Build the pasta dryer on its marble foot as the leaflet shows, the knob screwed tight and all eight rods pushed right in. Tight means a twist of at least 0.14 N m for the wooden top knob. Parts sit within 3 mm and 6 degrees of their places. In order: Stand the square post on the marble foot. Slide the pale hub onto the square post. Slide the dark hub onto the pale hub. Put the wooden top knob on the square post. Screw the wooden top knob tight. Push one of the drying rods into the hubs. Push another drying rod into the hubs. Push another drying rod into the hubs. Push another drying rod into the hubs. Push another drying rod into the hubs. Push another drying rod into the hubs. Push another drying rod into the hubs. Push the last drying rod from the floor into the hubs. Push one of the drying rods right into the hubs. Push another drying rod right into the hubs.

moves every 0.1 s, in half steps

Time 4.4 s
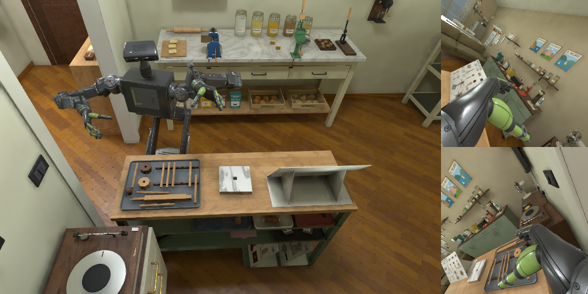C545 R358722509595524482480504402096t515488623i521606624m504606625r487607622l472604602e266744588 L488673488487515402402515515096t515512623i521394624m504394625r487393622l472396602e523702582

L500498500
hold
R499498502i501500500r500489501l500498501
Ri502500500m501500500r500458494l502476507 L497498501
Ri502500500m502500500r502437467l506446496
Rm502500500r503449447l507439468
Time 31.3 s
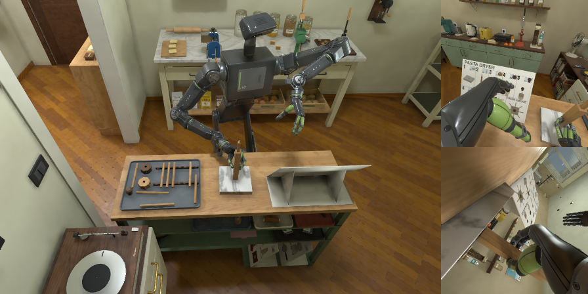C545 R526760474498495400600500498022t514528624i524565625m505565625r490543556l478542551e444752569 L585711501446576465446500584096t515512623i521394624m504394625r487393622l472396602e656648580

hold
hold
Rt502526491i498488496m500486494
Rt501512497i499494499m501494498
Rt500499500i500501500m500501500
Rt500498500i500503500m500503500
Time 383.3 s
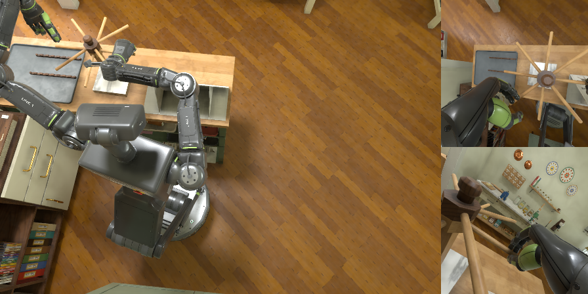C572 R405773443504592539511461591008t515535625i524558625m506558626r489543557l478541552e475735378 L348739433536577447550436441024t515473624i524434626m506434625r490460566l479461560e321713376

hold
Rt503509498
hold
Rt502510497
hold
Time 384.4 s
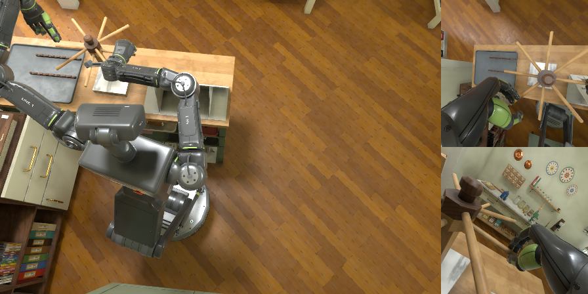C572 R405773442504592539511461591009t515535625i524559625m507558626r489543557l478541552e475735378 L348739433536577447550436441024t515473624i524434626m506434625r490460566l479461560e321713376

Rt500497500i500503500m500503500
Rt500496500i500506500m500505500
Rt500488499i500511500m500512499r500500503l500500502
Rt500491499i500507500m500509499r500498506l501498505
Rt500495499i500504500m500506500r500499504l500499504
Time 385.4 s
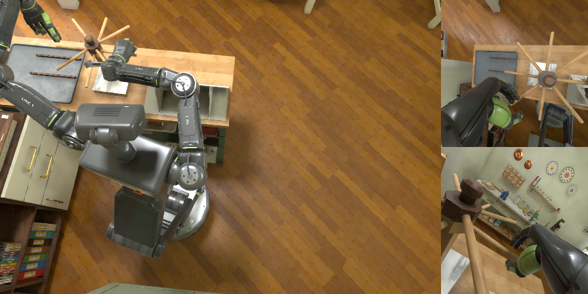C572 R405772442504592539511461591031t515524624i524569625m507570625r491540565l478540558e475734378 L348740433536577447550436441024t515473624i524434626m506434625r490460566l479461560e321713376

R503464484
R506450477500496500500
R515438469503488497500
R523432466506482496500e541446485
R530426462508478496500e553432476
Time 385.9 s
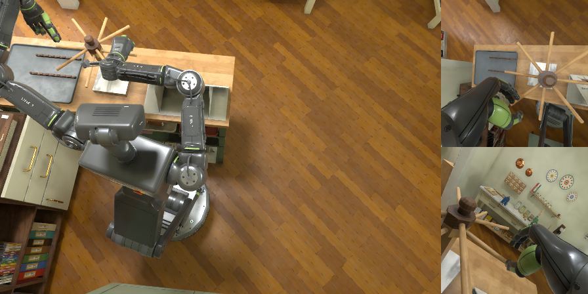C572 R408759436502591542503458591031t515524624i524569625m507570625r490540565l479539559e482725376 L348740433536577447550436441024t515473624i524434626m506434625r490460566l479461560e321713376

R533424461508474496500e560432468
R533426461508474496500e563432461
R532430463508476496500e557432454
R525444471506480496500e543452462
R517462481503486497500
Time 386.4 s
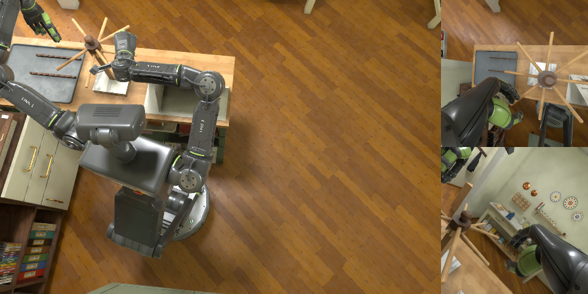C572 R415740426495587548481452585031t515524624i524569625m507570625r490540566l479539559e498708365 L348739433536577447550436441024t515473624i524434626m506434625r490460566l479461560e321713376

R508480488
R504492495500498500500
hold
hold
hold
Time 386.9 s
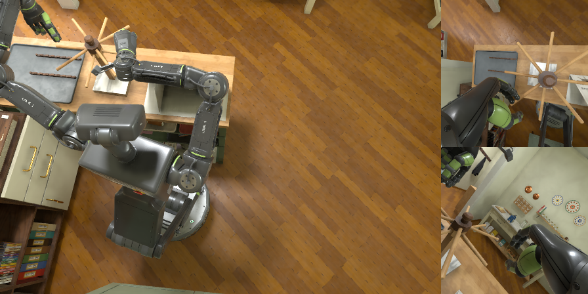C572 R416738425494587548478452585031t515524624i524569625m507570625r490540566l479539559e500707364 L348740433536577447550436441024t515473624i524434626m506434625r490460566l479461560e321713376

hold
hold
hold
hold
hold
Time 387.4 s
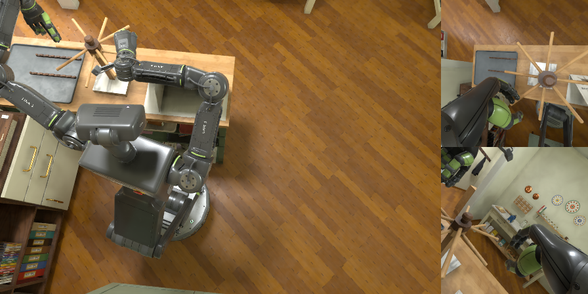C572 R416738425494587548478452585031t515524624i524569625m507570625r490540566l479539559e500707364 L348739433536577447550436441024t515473624i524434626m506434625r490460566l479461560e321713376

done
